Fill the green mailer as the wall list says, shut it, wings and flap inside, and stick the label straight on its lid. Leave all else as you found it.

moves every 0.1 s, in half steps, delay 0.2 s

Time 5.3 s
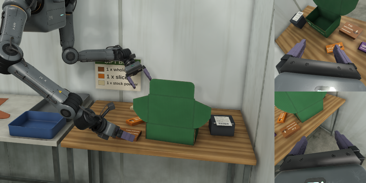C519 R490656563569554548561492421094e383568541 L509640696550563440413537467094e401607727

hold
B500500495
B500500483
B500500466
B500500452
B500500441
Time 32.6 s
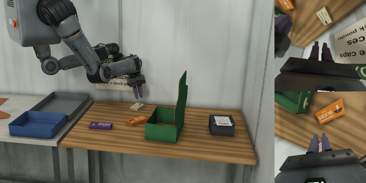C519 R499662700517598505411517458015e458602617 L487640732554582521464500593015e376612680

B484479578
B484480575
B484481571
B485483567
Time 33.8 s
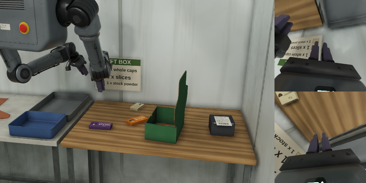C519 R444662725512598513449517416015e456602633 L416641745533582547419500558015e352612643

B497497511
hold
hold
hold
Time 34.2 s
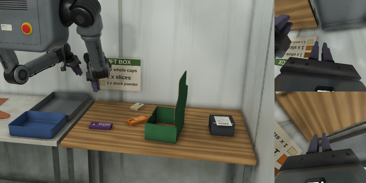C519 R439662726511598514454517413015e455602633 L410641744531582549416500554015e352612639

hold
hold
R516504485501490496540
R536508467501480490540
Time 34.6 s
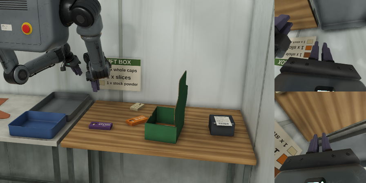C519 R439662726511598514454517413015e455602633 L410641744531582549416500554015e352612640

R557516447501470484540
R574520432501460479540
R586522422499452475540
R593522417498450473540
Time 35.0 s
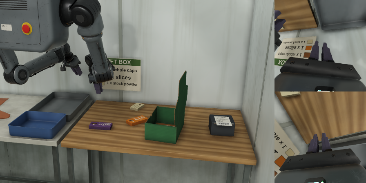C519 R448664717517597518472522407017e466607622 L410641744531582549416500554015e352612640

R594522416496450472540
R594524416495450470534
R594524416493450469500
R593522417490452469500
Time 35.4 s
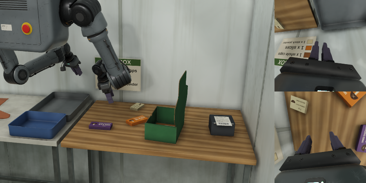C519 R469669699529592525514522403075e491602606 L410641744531582549416500554015e352612640

R586520422489458471500
R577518429489462474500
R559514445492472479500
R540510463495482487500
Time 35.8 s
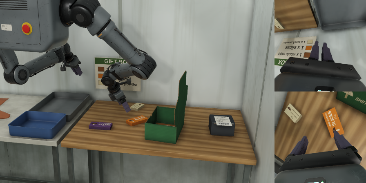C519 R488674681540586531550507414088e514584600 L410641744531582549416500554015e352612640

R516506482497490494500
R504502496
hold
hold
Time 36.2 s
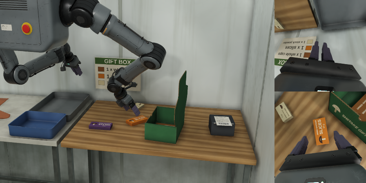C519 R496676674544583534561500421088e518579599 L410641744531582549416500554015e352612640

R509514505
R515528511501502499500
R519534515
R520538516
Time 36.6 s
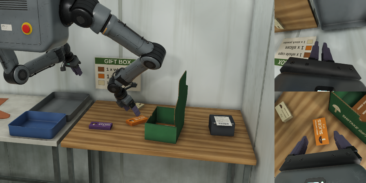C519 R497678675544583534561500421088e517579600 L410641744531582549416500554015e352612640

R520538516
R516534515
R515528511
R512522508500500500465
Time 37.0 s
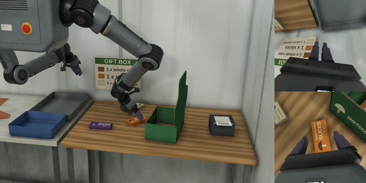C519 R501686679544583534560500420088e515582604 L410641744531582549416500554015e352612640

R507514504
hold
hold
R500500500
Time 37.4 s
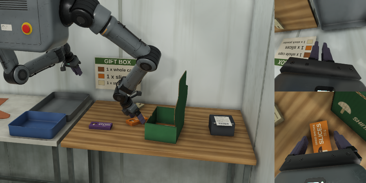C519 R503690680545583534560500420088e514583605 L410641744531582549416500554015e352612640

hold
hold
hold
hold
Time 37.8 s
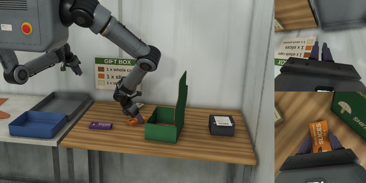C519 R503690680545583534560500420056e514583605 L410641744531582549416500554015e352612640

R500482500500500500496
R501460499
R508444497500498500500
R510434493500494500500
R517420488499492501500
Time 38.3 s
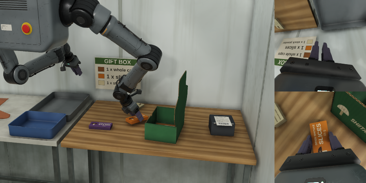C519 R504684680544583534561500421056e517580602 L410641744531582549416500554015e352612640

R523408481499488501500
R534404472499484501500
R543410466499480501500
R556434457499472501500
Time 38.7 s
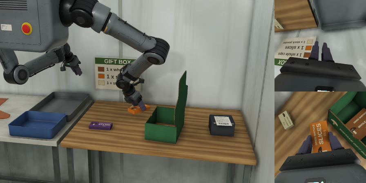C519 R508666676541583537567500426056e526567592 L410641744531582549416500554015e352612640

R566464446499466501500
R570504439500462500500
R570534442501462501500
R567538445503466500500
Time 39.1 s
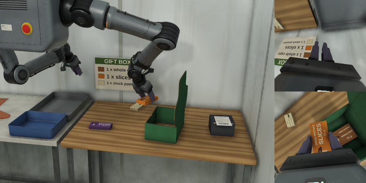C519 R521654666531584544582500442056e531549577 L410641744531582549416500554015e352612640

R562530448504470498500
R547516459503476497500
R532504475501482499500
R517502488
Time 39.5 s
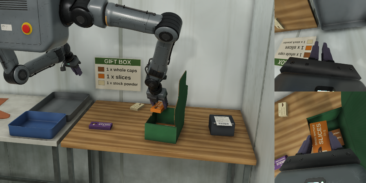C519 R535661654520583552594500465056e531543570 L410641744531582549416500554015e352612640

hold
hold
hold
R504520498
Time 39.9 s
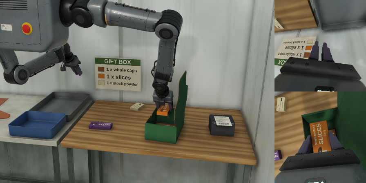C519 R538661652517583553595500470056e531542569 L410641744531582549416500554015e352612640

R510544495
R510564495
R508572497
R507564498
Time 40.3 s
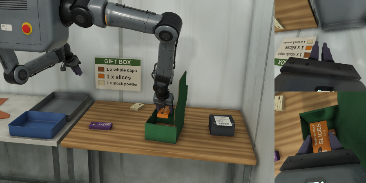C519 R539668651517583553595500470056e530548572 L410641744531582549416500554015e352612640

R506550497
R503538497
R500528500500500500516
R500516500
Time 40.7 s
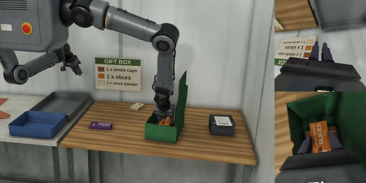C519 R541681651517583553595500470056e528558576 L410641744531582549416500554015e352612640

R501506499
R500502500
hold
hold
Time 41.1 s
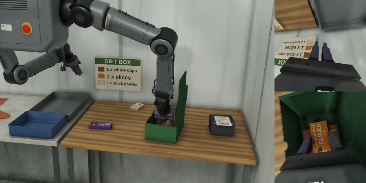C519 R541684651517583553595500470063e528560577 L410641744531582549416500554015e352612640

hold
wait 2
R500480497
R497456494
R495430490
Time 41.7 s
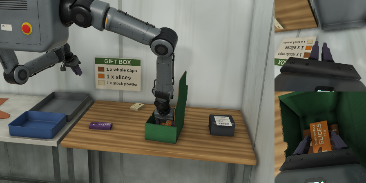C519 R541684651516583553595500470072e528558576 L410641744531582549416500554015e352612640

R488414495500500500513
R478416518500502500500
R465430549500504500500
R452456578503506500500
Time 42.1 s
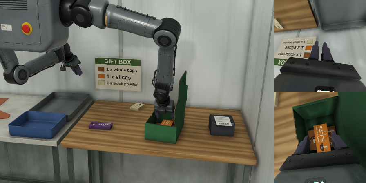C519 R539667650517583553595500470072e531545570 L410641744531582549416500554015e352612640

R446482600503506500500
R442500610501508499500
R445504610501508499500e491562571
R445510607503508500500e486560580
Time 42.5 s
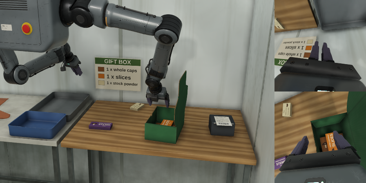C519 R528660668520582553594500465085e530553578 L410641744531582549416500554015e352612640

R445516607504508498500
R443524606501508499500
R445528604501508499500
R447534604504508498500
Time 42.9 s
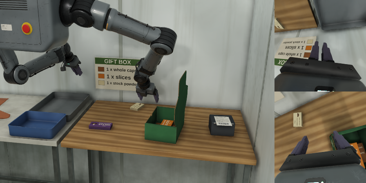C519 R515663692524581554591500460085e525567597 L410641744531582549416500554015e352612640

R447538598503506500500
R451538591501506499500
R459536579501506499500
R470530556501504499500
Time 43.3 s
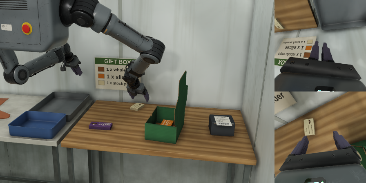C519 R504670715527580553589500455085e512579616 L410641744531582549416500554015e352612640

R482520535501502499500
R492508517
hold
hold
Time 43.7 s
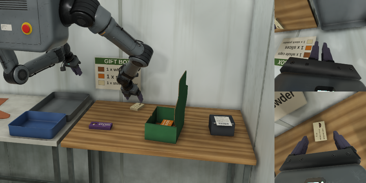C519 R498676726529579553588500452085e504584625 L410641744531582549416500554015e352612640

hold
R505514507501502501500
R510528515
R511536521
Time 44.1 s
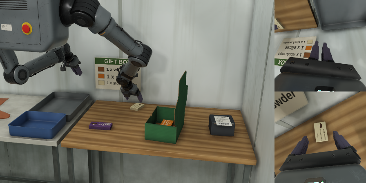C519 R498677727530579554587500451085e503584625 L410641744531582549416500554015e352612640

R514538524
R514536524
R512532522
R511526518
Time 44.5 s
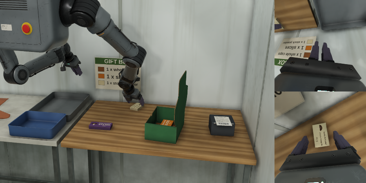C519 R501685732529579554587500451085e495587632 L410641744531582549416500554015e352612640

R508522515500500500465
R506512508
R502504504
hold
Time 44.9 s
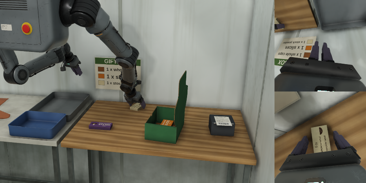C519 R503690735529579554587501451085e488588637 L410641744531582549416500554015e352612640

hold
hold
hold
hold
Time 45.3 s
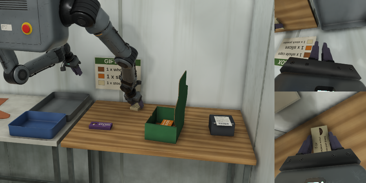C519 R503690735529579554587500451053e488588637 L410641744531582549416500554015e352612640

hold
R500480497500500500497
R498460493
R496450477
R484450455
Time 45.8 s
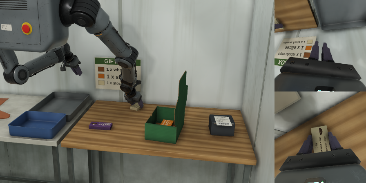C519 R502687735529579554587500451053e493587634 L410641744531582549416500554015e352612640

R472458428
R464464407
R461468398
R461470398
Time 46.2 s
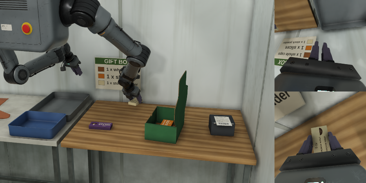C519 R498677723530579554587500451053e508583620 L410641744531582549416500554015e352612640

R461470398
R461470398
R464472404
R467474415
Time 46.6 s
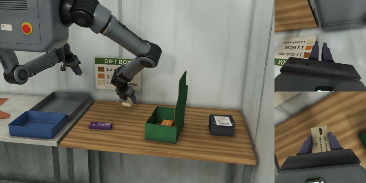C519 R490669700529579554587500451053e517578605 L410641744531582549416500554015e352612640

R475482436
R484488458
R492494479
hold
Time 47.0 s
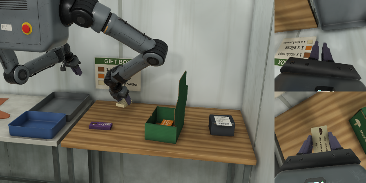C519 R483664683529579554587501451053e521574597 L410641744531582548416500554015e352612640

hold
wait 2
R500498500 L500498500
R500490500e500490503 L500490500e500490500
R500474500e500474503 L500474500e500474500
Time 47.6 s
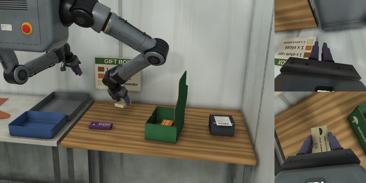C519 R483664681529579554587500451053e522574597 L410641744531582549416500554015e352612640

R500460503e500462500 L501460501e500462500
R501450501e501456499 L501452501e500458503
R500450500e501456499 L500450500e497458503
R500456500e500458500 L500456500e499458501
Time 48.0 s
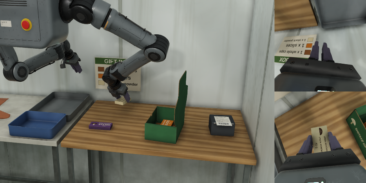C519 R483657681529579554587500451053e522566597 L410634744531582549416500554015e352605640

R499462499e499460501 L500462500e501460499
R500470500e497464503 L500472500e501460496
Re496480504 L499486499e501474496
hold
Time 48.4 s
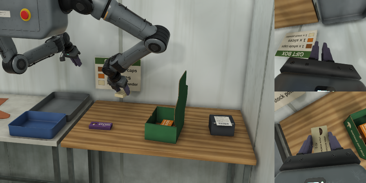C519 R483647681529579554587500451053e522557597 L410624745531582549416500554015e352596640

R499500499
hold
L501498501
hold
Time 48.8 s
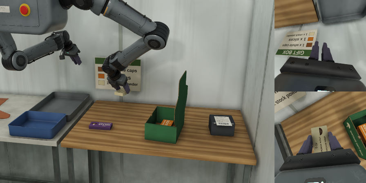C519 R483647681529579554587500451053e522556597 L410623744531582549416500554015e352595639

B501500495
B502501485
B503502473
B504503462
